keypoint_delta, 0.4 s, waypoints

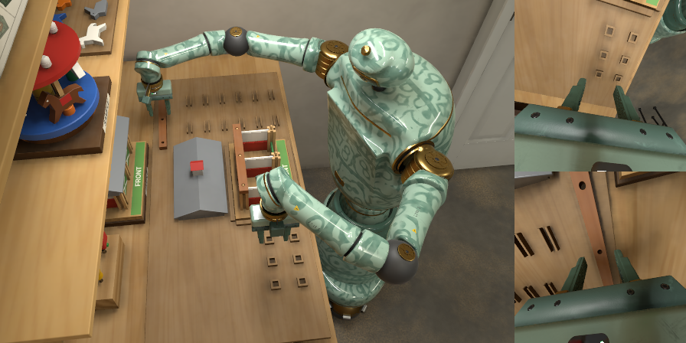R -344 1123 1112, 0 100 0, -99 0 -13, 50. L 37 986 541, 0 100 -1, 99 1 12, 50. Base. Camera 1193, 0 80 60, 100 0 0

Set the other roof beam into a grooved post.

R501542500500500500500499500 L500500500 B500500500
